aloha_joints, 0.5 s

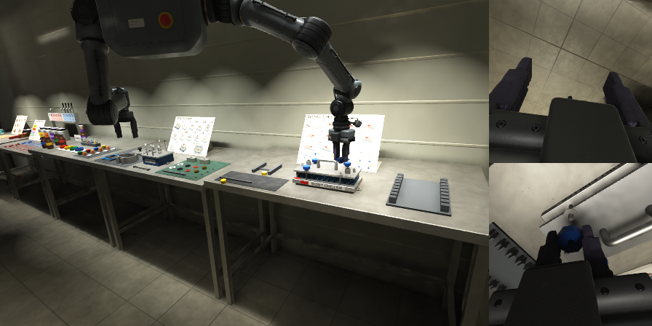R joints -53 47 31 76 -55 -17 -87, 63 -660 153, 0 -2 -100, 79 61 -1, 30. L joints -12 2 13 114 19 -104 -48, 341 361 259, 0 0 -100, -29 -96 0, 94. Torso joints 761. Base. Camera -1034 -328 505, 95 6 -30, 4 -100 -8
[-0.210, 0.036, 0.222, 1.995, 0.334, -1.811, -0.834, 1.00, -0.923, 0.822, 0.535, 1.326, -0.953, -0.304, -1.517, 0.32, 0.761, 0.000, 0.000, 0.000]

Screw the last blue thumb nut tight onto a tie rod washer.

[-0.210, 0.035, 0.222, 1.992, 0.334, -1.808, -0.834, 1.00, -0.801, 0.804, 0.428, 1.192, -0.893, -0.300, -1.603, 0.00, 0.762, 0.000, 0.000, 0.000]
